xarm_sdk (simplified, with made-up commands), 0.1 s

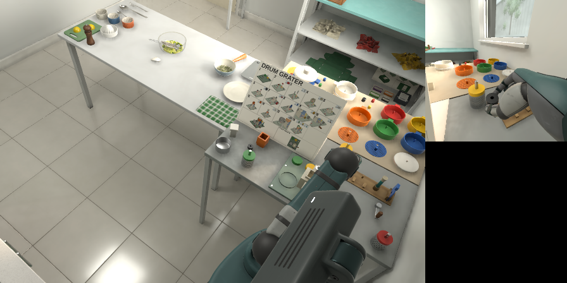R 123 -717 970, 47 -48 -75, -56 -81 16, 14, tips 15 27 124, 16 67 125, 6 44 63. Base. Camera -20 417 2150, 41 -47 -78, -69 -72 7
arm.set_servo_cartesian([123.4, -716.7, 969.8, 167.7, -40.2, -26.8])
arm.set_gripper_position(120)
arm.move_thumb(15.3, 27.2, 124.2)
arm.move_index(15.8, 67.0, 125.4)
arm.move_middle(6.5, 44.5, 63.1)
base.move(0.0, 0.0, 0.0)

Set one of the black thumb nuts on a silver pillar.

arm.set_servo_cartesian([148.4, -658.4, 992.3, 168.2, -39.9, -24.6])
arm.set_gripper_position(0)
arm.move_thumb(16.1, 33.8, 122.9)
arm.move_index(16.5, 60.3, 124.0)
arm.move_middle(6.5, 44.5, 63.0)
